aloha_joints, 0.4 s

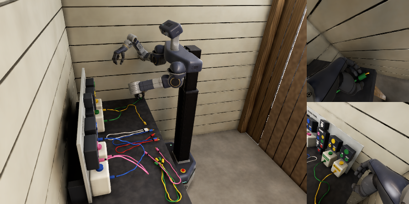R joints 72 82 -43 116 90 -87 28, 427 -230 385, 15 23 -96, 94 27 22, 24, tips 15 28 124, 23 66 125, 7 67 125, -10 40 66, -21 39 60. L joints -24 71 -111 88 27 -54 94, 241 -254 17, -10 -14 -99, -66 75 -4, 23, tips 15 -28 124, 24 -66 125, 6 -65 125, -10 -40 66, -21 -39 59. Torso joints 604. Base. Camera 580 1482 1014, -22 -83 -51, -97 25 2
[-0.422, 1.242, -1.941, 1.530, 0.479, -0.942, 1.649, 0.23, 0.015, -0.028, 0.124, 0.024, -0.066, 0.125, 0.006, -0.065, 0.125, -0.010, -0.040, 0.066, -0.021, -0.039, 0.059, 1.252, 1.440, -0.756, 2.028, 1.572, -1.510, 0.491, 0.25, 0.015, 0.028, 0.124, 0.023, 0.066, 0.125, 0.007, 0.067, 0.125, -0.010, 0.040, 0.066, -0.021, 0.039, 0.060, 0.604, 0.000, 0.000, 0.000]

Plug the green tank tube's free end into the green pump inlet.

[-0.425, 1.240, -1.941, 1.524, 0.477, -0.938, 1.648, 0.15, 0.015, -0.031, 0.124, 0.024, -0.061, 0.125, 0.006, -0.062, 0.125, -0.010, -0.040, 0.066, -0.021, -0.039, 0.059, 1.253, 1.439, -0.755, 2.029, 1.573, -1.510, 0.490, 0.25, 0.015, 0.028, 0.124, 0.023, 0.067, 0.125, 0.007, 0.067, 0.125, -0.010, 0.040, 0.066, -0.021, 0.039, 0.060, 0.604, 0.000, 0.000, 0.000]
